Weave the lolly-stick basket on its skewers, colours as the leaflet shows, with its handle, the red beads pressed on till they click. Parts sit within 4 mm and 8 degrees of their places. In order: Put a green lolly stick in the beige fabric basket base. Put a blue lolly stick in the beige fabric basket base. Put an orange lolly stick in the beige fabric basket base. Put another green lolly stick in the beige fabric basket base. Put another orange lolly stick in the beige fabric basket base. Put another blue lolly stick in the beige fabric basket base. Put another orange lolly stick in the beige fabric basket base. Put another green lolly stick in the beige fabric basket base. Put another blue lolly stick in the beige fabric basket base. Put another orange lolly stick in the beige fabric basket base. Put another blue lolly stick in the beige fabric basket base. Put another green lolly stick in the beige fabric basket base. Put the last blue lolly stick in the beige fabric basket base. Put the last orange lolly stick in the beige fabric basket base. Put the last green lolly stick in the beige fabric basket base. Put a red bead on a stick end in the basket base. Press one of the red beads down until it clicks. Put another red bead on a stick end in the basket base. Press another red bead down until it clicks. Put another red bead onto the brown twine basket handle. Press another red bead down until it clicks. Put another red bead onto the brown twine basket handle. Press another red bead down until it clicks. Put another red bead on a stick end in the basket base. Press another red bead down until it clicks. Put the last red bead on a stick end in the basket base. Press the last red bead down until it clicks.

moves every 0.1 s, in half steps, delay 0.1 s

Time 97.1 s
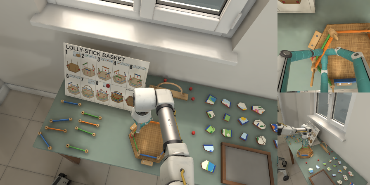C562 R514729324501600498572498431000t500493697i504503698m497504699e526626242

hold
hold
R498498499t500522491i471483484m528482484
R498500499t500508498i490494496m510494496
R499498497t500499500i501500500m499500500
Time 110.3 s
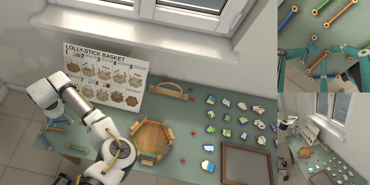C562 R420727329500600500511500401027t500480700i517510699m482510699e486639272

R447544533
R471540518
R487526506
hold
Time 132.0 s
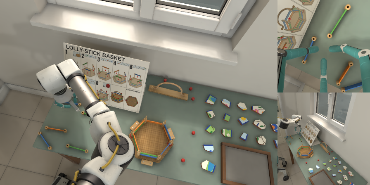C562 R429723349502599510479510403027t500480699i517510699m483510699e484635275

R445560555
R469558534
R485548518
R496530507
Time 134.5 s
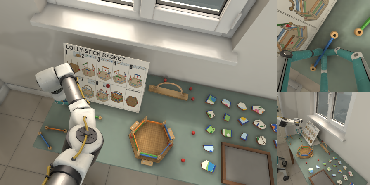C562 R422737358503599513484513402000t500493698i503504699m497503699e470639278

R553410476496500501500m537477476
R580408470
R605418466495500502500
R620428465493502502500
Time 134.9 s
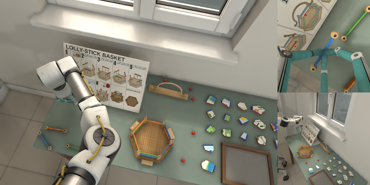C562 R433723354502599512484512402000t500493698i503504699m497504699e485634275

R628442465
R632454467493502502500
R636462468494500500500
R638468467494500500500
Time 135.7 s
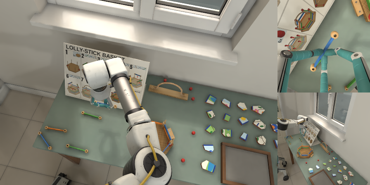C562 R478712343501600505482505402000t500493698i503504699m497504699e513626259

R641488470494502500500
R641488470494500500500
R642492468494500500500
R642492468494502500500
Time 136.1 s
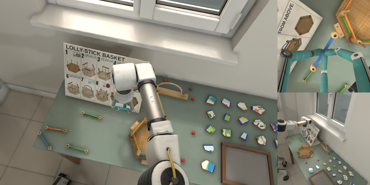C562 R501710338500600501482501402000t500493698i503504699m497504699e521623251

R639496469
R637496471496502499500
R621500474496500499500
R601504477
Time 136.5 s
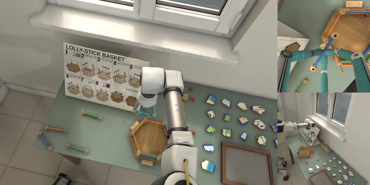C562 R523710333500600499481499402000t500493698i503504699m497504699e525621246

R569510483
R542516489
R522512493
R508506496
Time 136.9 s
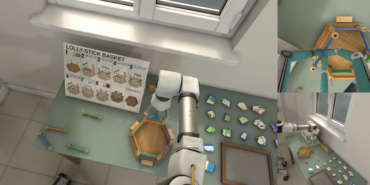C562 R533713331500600498481498402000t500493698i503504699m497504699e526621245

hold
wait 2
R496498499
R494500498
R494504498500498500500
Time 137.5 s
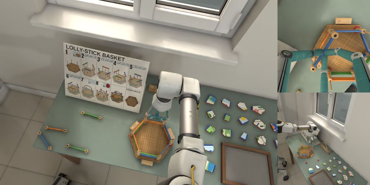C562 R533713331500600498481498402000t500493698i503504699m497504699e526621245

R494506498
R496508499
R496508499
R496510499
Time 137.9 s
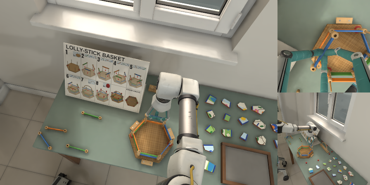C562 R533715331500600498482498402000t500493698i503504699m497504699e526622245

R496510499
R497508497
R499506497
hold
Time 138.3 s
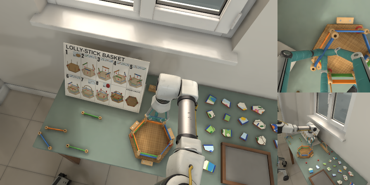C562 R533717331500600498482498402000t500493698i503504699m497504699e525623245

hold
R496496499
R496496499
hold
R498502499
R496512499
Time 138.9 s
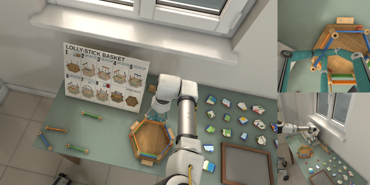C562 R533717331500600498482498402000t500493698i503504699m497504699e525623245

R497526497
R497536497t500530486
R498538499
R498532499
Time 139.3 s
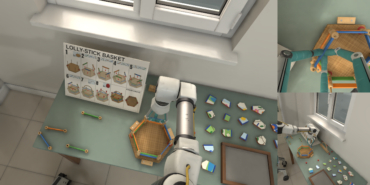C562 R533722331500600498482498402000t500493698i503504699m497504699e523625246

R496520499
hold
hold
hold
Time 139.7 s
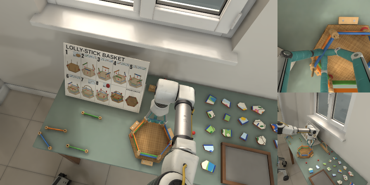C562 R533725331500600498482498402000t500493698i503504699m497504699e523626247

hold
R498498499t500523490i472482484m529482483
R498500499t500508497i490494495m510494495
R498498499t500499500i501500500m499500500
Rt500499500i501500500m499500500
R497494497t500499500i501500500m499500500
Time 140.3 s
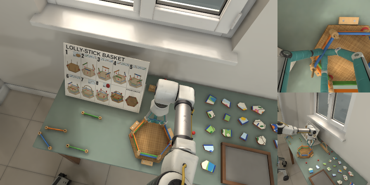C562 R533726331500600498482498402003t500491698i505505699m495505699e522626247

R496490499t500498500i501500500m499500500
R488480498t500494500i506503500m494503500
R476470502t500488501i510505500m489505500
R447468505t500491501i510504500
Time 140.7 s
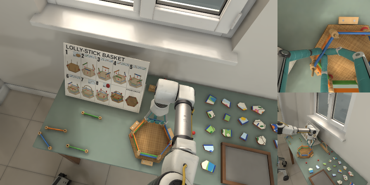C562 R532724331500600498482498402012t500486698i509507699m491507700e523626246

R417472508502502501500t500497501
R391482511500504500500
R373488514502504501500
R364492515500504500500
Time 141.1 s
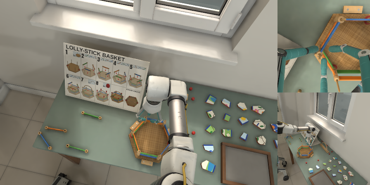C562 R520720332500600499481499402027t500480700i517510699m483510700e523626247

R361496516500506500500
R362498514500506500500
R362502514502506501500
R362504514
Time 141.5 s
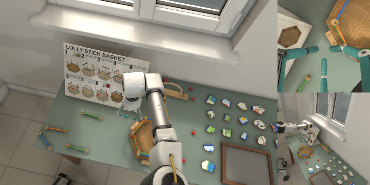C562 R498720335501600499478499403027t500480700i517510699m483510700e518628252

R362506514502504501500
R361510516500506500500
R361514516500506500500
R364524515500506500500
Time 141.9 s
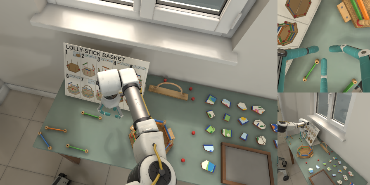C562 R476722338500600500475500403027t500480700i517510699m483510700e510631260

R371532513502504501500
R389544511502504501500
R415550509
R444550504
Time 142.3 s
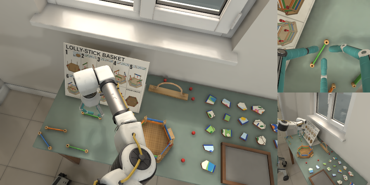C562 R456728341500600500472500404027t500480700i517510699m483510700e499635266

R470542502
R487526500
hold
hold
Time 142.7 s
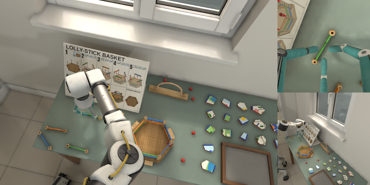C562 R451734341500600500472500404027t500480700i517510699m483510700e495638267

hold
hold
R498516499t500503500i498499500m503498500
R498532499t500505500i496498500m505497500
R498538499t500505500i496498500
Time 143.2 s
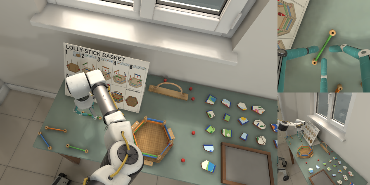C562 R451736341500600500472500404024t500482700i516510699m485509700e494639267

R497532501t500505500i496498500m505497500
R498520499t500505500i496497500m505497500
R498510499t500505500m505497500
R498504499t500505500i496498500m505497500
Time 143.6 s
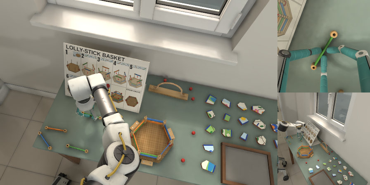C562 R451741341500600500472500404010t500489700i511506699m491506700e493641267

R498502499t500502500i496498501m505497500
R498502499t500500499i496498500m505496499
R498502499t500503499i499499499m502497499
Rt500515494i486491493m514490492
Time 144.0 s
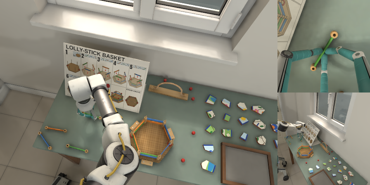C562 R451742341500600500472500404004t500490700i507505700m495504700e492641267

R498496499t500527489i473483485m528482484
R499480497t500534483i463477477m537476475
R499462497t500532484i464478477
R504436495500496500500t500531485m536475476
